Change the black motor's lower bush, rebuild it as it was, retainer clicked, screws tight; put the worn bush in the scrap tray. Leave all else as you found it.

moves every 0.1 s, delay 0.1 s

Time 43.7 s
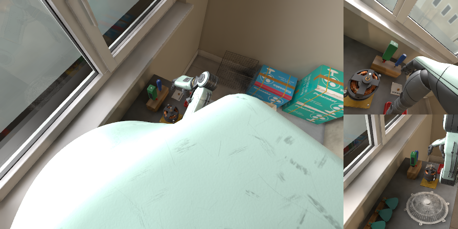C567 R510682359500600500431500572115t519487648i527625649m505626650r484626645e500660270 E456567

hold
R499500500
R497500501 B499500499
R497500502 B497500497
R497500502 B496500495
R495500503500499500500 B495500494
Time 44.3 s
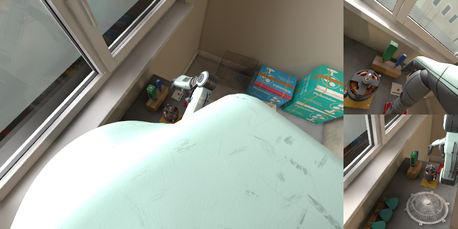C567 R510682360500600500431500572115t519487648i527625649m505626650r484626645e501660270 E456567

R493500504 B494500493
R490500506500499500500 B493500492
R488499506 B492500491
R487499506500498500500 B491500490
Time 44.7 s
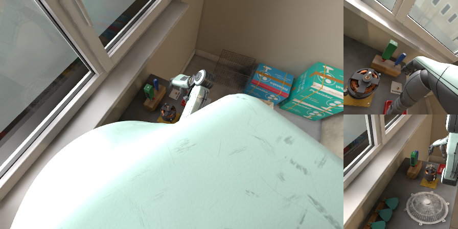C567 R506682362500600500430500571115t519487648i527625649m505626650r484626645e500659271 E456567

R486500507 B490500488
R484500508501498500500 B489500487
R482499508501498500500 B489500486
R480499509500498501500 B488500486
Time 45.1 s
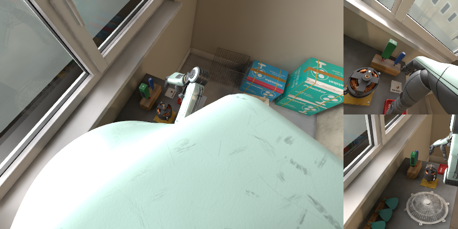C567 R499682365501600500427500569115t519487648i527625649m505626650r484626645e498659273 E456567

R478500509500497501500 B487500485
R477500509500497500500 B486500484
R477500509500497500500 B485500483
R475500509501497500500 B484500482
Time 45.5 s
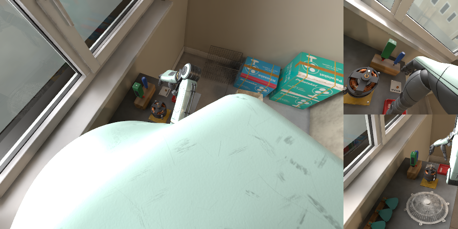C567 R489682369501600499425501566115t519487648i527625649m505626650r484626645e497658276 E456567

R474499510501497501500 B484500482
R473499509500497501500 B484500481
R472500509500496500500 B484500481
R471500509501496500500 B483500481
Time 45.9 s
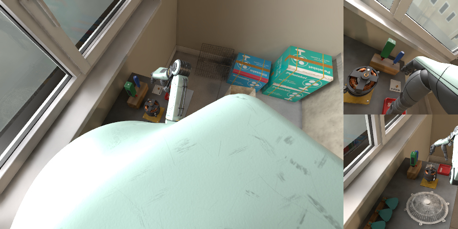C567 R477682373500600499422501562115t519487648i527625649m505626650r484626645e493657280 E456567

R470500509501496501500 B483500481
R470500507500497501500 B483500480
R470500507500497500500 B483500480
R470499507501496500500 B484500480
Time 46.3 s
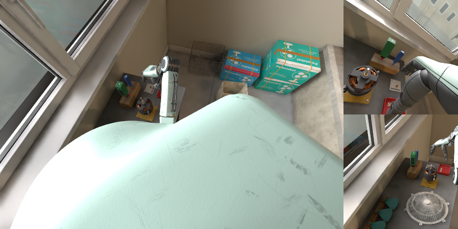C567 R464682377500600499418501558115t519487648i527625649m505626650r484626645e490656284 E456567

R470499506500496501500 B484500481
R470500506500496501500 B484500481
R470500505501496500500 B484500482
R471500504501497500500 B484500482
